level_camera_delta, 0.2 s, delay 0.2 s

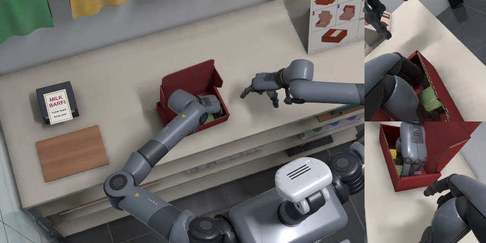R 375 1667 703, 6 98 -18, -90 13 41, 71, tips 17 -12 122, 29 106 123, 6 44 75, -13 40 67. L 208 1759 668, 3 100 1, -92 3 -40, 23, tips 16 -16 123, 25 -69 125, 6 -44 65, -13 -42 59. Base. Camera 1779, 6 94 34, 100 -6 0

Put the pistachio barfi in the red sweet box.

R489505500502500505501t500500500i500499500m500500499r500500500 L497501506500500500485t501498500i500502500m500500500r500500500
